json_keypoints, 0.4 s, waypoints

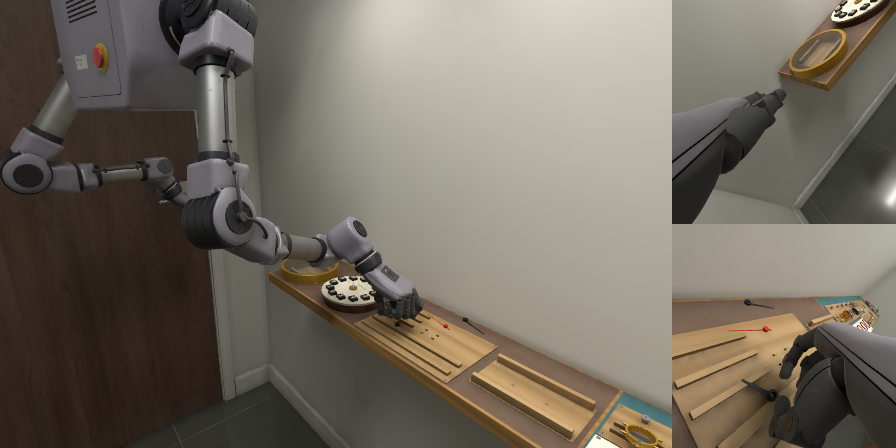R 281 -468 24, 2 -6 -100, 21 -98 6, 9, tips 15 30 108, 22 64 110, 5 43 74, -11 40 66, -27 38 59. L 241 239 108, 0 0 -100, -82 57 0, 29, tips 56 -104 75, 30 -143 96, 5 -153 102, -20 -145 97, -44 -123 85. Base. Camera -405 -804 466, 77 58 -28, 60 -80 0
{"right": {"points": [277.7, -461.2, 143.3, 277.7, -454.0, 22.7, 283.7, -482.1, 24.4], "thumb": [15.1, 29.6, 108.1], "index": [22.4, 63.6, 109.5], "middle": [5.0, 43.4, 74.0], "ring": [-11.3, 40.3, 66.0], "little": [-27.1, 37.7, 59.3]}, "left": {"points": [240.4, 239.0, 228.0, 220.7, 252.8, 107.8, 261.3, 224.8, 108.1], "thumb": [55.6, -103.8, 74.7], "index": [30.3, -142.9, 96.4], "middle": [5.0, -153.4, 102.4], "ring": [-20.1, -144.7, 97.2], "little": [-44.4, -122.5, 85.1]}, "base": [0.0, 0.0, 0.000]}

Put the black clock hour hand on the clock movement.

{"right": {"points": [278.5, -460.7, 126.2, 278.0, -453.4, 5.5, 284.1, -481.8, 7.3], "thumb": [15.1, 29.0, 108.2], "index": [22.1, 63.7, 109.5], "middle": [5.0, 43.6, 73.9], "ring": [-11.5, 40.3, 65.8], "little": [-27.4, 37.7, 59.3]}, "left": {"points": [240.5, 239.1, 228.0, 221.0, 252.7, 107.9, 261.2, 225.0, 108.1], "thumb": [55.4, -103.9, 74.6], "index": [30.0, -142.8, 96.6], "middle": [5.0, -152.9, 102.9], "ring": [-20.1, -144.6, 97.3], "little": [-44.2, -122.8, 85.3]}, "base": [0.0, -0.1, 0.000]}
